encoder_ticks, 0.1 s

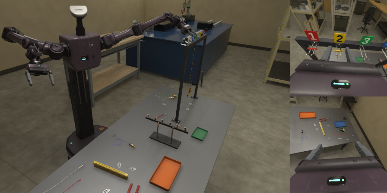R joints 55 133 -45 135 -39 0 -74, 426 -469 465, 77 -16 -61, 2 -96 28, 110. L joints 126 53 -100 26 -55 7 -102, 686 675 636, 86 24 -45, 26 -96 0, 46. Torso joints 787. Base. Camera 1581 -791 979, -61 62 -48, 70 71 3
2675,3559,1536,3580,1602,2052,1202,110,3476,2648,910,2342,1419,2127,887,46,787,0,0,2048

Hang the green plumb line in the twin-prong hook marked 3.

2676,3559,1536,3580,1602,2052,1202,110,3478,2657,914,2362,1418,2117,892,46,787,0,0,2048
